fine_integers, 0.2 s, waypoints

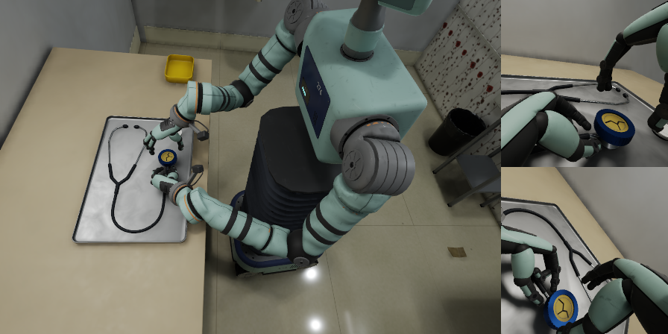R 467 -21 877, 0 0 -100, 100 7 0, 64, tips 13 1 104, 18 78 106, 3 77 105. L 473 13 821, -9 -83 -55, -99 10 0, 9, tips 13 -24 105, 13 -54 105, 5 -37 62. Base. Camera 396 479 1561, -20 -51 -83, -98 16 13
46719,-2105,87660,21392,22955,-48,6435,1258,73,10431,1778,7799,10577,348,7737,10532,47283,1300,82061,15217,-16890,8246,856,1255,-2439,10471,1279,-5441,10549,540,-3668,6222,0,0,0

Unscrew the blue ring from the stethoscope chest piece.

46854,-2143,85948,21400,22968,-33,6421,1258,7,10498,1774,7813,10576,348,7750,10534,47406,1232,82024,15217,-16891,8246,166,1256,-2980,10469,1281,-4949,10546,462,-3663,6202,-2,-5,2
